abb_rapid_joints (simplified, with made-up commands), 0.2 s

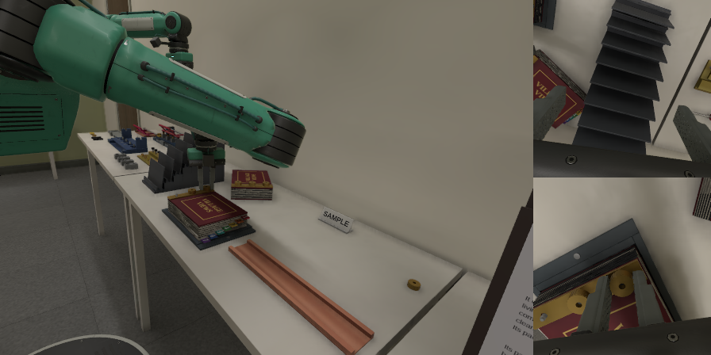R joints 66 25 -86 106 -113 89 14, 493 -41 75, 0 0 -100, 91 -40 0, 23. L joints 112 44 -99 108 107 -92 62, 543 199 363, 0 0 -100, 0 100 0, 110. Torso joints 689. Base. Camera 7 -773 395, 69 66 -31, 70 -71 6
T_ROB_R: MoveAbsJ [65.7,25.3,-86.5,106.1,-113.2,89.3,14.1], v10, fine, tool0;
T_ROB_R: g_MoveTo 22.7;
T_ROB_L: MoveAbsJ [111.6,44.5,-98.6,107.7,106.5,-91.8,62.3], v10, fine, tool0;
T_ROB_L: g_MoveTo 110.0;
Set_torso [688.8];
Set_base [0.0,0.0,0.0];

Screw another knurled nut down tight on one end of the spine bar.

T_ROB_R: MoveAbsJ [63.5,25.2,-84.0,106.1,-114.6,91.2,39.3], v50, fine, tool0;
T_ROB_R: g_MoveTo 0.0;
